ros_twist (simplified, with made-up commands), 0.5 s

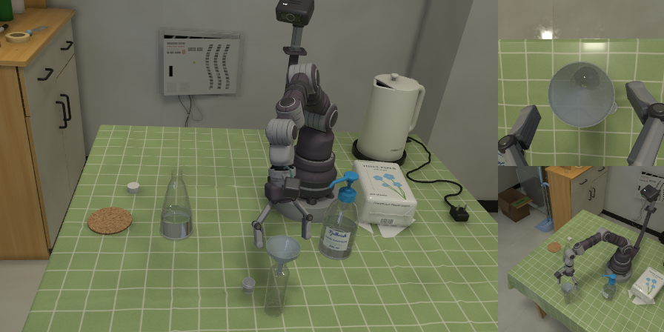R 139 349 170, -8 30 -95, 97 25 0, 78. Camera 310 964 680, -14 -85 -50, -99 11 9

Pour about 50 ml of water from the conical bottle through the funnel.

twist: {linear: {x: 0.017, y: -0.171, z: 0.046}, angular: {x: 0.26, y: -0.02, z: -0.26}}
gripper: {position: 0.092}
